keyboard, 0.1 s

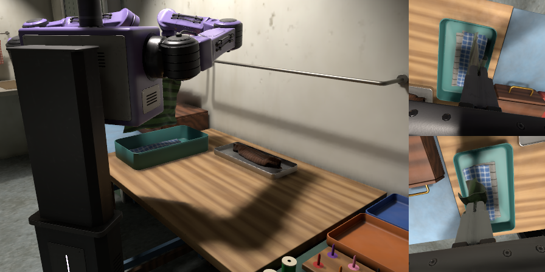R -133 219 1446, 3 100 2, 61 0 -79, 3. L -287 220 1333, -3 100 -3, -61 0 79, 2. Base. Camera 536, 0 32 95, 100 1 0

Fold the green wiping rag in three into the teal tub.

L> z2
